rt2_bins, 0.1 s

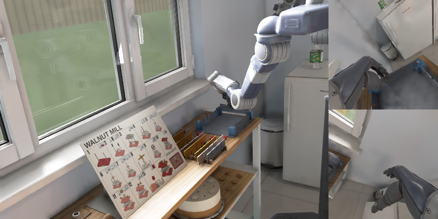R 460 -374 422, 0 0 -100, 100 0 0, 96, tips 15 -12 123, 21 106 124, 4 106 125, -13 107 122, -28 104 102. L 544 -107 74, -1 -12 -99, -28 95 -11, 0, tips 14 -39 124, 24 -53 126, 6 -54 125, -10 -43 56, -22 -42 51. Base. Camera -590 1290 706, 74 -59 -33, -65 -75 -10

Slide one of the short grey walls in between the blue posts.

0 128 128 128 128 128 128 0 128 128 128 128 128 128 128 128 128 128 128 128 128 128 128 128 128 123 128 129 128 255 128 128 128 128 128 128 128 128 128 128 128 128 128 128 128 128 128 128
